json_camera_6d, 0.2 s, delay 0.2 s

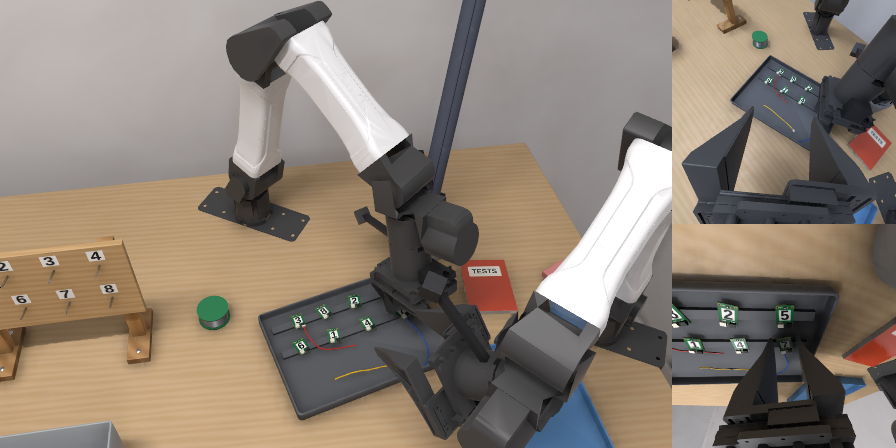R 94 120 966, 14 82 56, 80 -43 43, 29. L 83 135 772, -58 4 81, 69 -50 52, 75. Camera 795, 0 -70 -71
{"right": {"position": [0.094, 0.120, 0.966], "rotation": [-0.590, -0.385, 0.710, 0.795, -0.430, 0.427], "gripper": 0.029}, "left": {"position": [0.083, 0.135, 0.772], "rotation": [-0.429, -0.864, -0.262, 0.693, -0.502, 0.518], "gripper": 0.075}}

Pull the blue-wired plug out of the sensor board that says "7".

{"right": {"position": [0.093, 0.121, 0.966], "rotation": [-0.590, -0.384, 0.710, 0.796, -0.428, 0.429], "gripper": 0.021}, "left": {"position": [0.083, 0.134, 0.773], "rotation": [-0.430, -0.864, -0.263, 0.693, -0.502, 0.517], "gripper": 0.075}}
